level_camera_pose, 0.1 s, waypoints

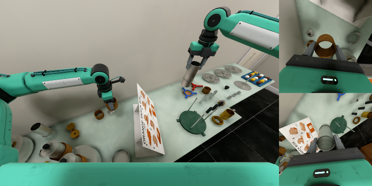R 300 279 454, 0 100 -1, 99 0 -10, 55. L -171 452 339, 0 100 0, 30 0 -95, 66. Base. Head 0 47. Camera 720, 0 73 68, 100 0 0
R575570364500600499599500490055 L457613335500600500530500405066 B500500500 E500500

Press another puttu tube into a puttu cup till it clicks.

R576570364500600499599500490045 L458613335500600500531500405066 B497509505 E498501
